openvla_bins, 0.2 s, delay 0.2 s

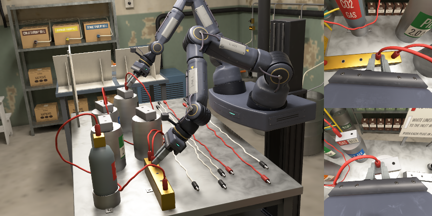R -163 -115 1729, -60 80 -5, -41 -26 87, 15. L -21 184 1258, -66 73 18, -8 -30 95, 15. Base. Camera 1447, -7 -95 -31

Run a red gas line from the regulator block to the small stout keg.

128 127 128 127 128 127 1 128 126 128 128 128 128 1 128 128 128
